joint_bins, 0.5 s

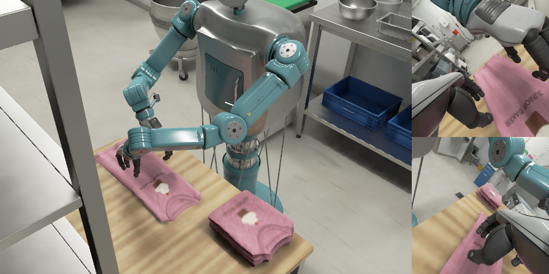R joints 48 14 -48 95 63 -82 -35, 437 13 883, 0 0 -100, 0 100 0, 40, tips 15 19 124, 21 75 125, 4 75 125. L joints 62 0 -32 51 59 -84 -64, 570 16 881, 0 0 -100, -1 100 0, 40, tips 15 -20 124, 21 -74 126, 4 -75 125. Torso joints 306. Base. Camera 1082 957 1848, -52 -58 -62, -74 67 0

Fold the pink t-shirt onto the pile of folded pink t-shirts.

136 134 123 141 131 128 139 106 128 128 128 128 128 128 128 128 128 125 130 133 151 123 118 139 105 128 128 128 128 128 128 128 128 128 100 128 128 128
